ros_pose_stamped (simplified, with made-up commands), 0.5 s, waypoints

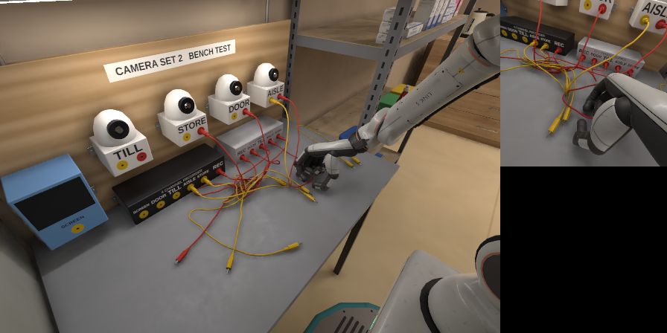R 510 -149 800, 0 38 -92, 100 -3 -1, 9, tips 24 45 155, 25 89 156, 9 62 106, -14 57 94, -30 55 85. Base. Camera 240 401 1344, 55 -55 -63, -71 -71 0
pose: {position: {x: 0.5096, y: -0.1490, z: 0.7997}, orientation: {x: -0.704, y: -0.683, z: -0.137, w: 0.139}}
gripper: {position: 0.0089}
thumb: {thumb_x: 0.0243, thumb_y: 0.0449, thumb_z: 0.1550}
index: {index_x: 0.0250, index_y: 0.0888, index_z: 0.1565}
middle: {middle_x: 0.0091, middle_y: 0.0616, middle_z: 0.1056}
ring: {ring_x: -0.0138, ring_y: 0.0570, ring_z: 0.0937}
little: {little_x: -0.0304, little_y: 0.0553, little_z: 0.0846}
base: {forward: 0.0000, left: 0.0000, turn_left: 0.000}

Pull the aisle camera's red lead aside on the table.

pose: {position: {x: 0.5098, y: -0.1490, z: 0.8002}, orientation: {x: -0.704, y: -0.683, z: -0.137, w: 0.138}}
gripper: {position: 0.0010}
thumb: {thumb_x: 0.0243, thumb_y: 0.0499, thumb_z: 0.1540}
index: {index_x: 0.0259, index_y: 0.0826, index_z: 0.1566}
middle: {middle_x: 0.0091, middle_y: 0.0618, middle_z: 0.1059}
ring: {ring_x: -0.0139, ring_y: 0.0571, ring_z: 0.0934}
little: {little_x: -0.0301, little_y: 0.0556, little_z: 0.0842}
